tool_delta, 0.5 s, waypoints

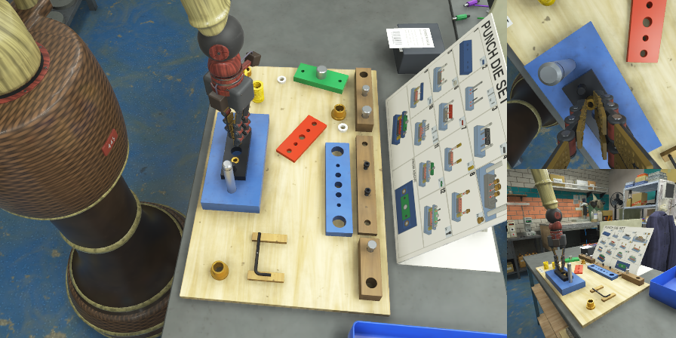R -83 813 627, 1 100 0, 81 -1 -58, 13. Base. Camera 1774, -5 84 54, 100 5 0

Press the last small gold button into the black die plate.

R501502506501499500496 B500500500
